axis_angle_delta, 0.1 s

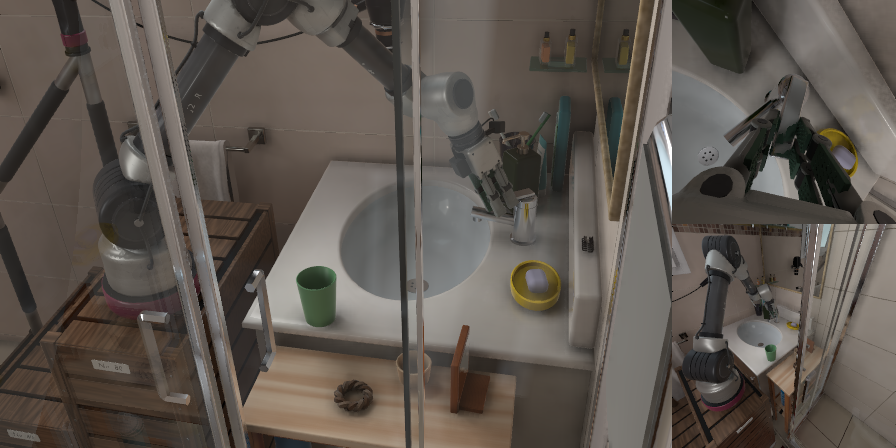R 866 226 109, 41 7 -91, 55 -81 19, 24. Camera 925 -1038 878, -25 80 -54, 96 25 -7

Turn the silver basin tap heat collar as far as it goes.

position: -0.5 0.9 -0.2; rotation: 0.44 0.07 -0.89 9.5; gripper: 1.9
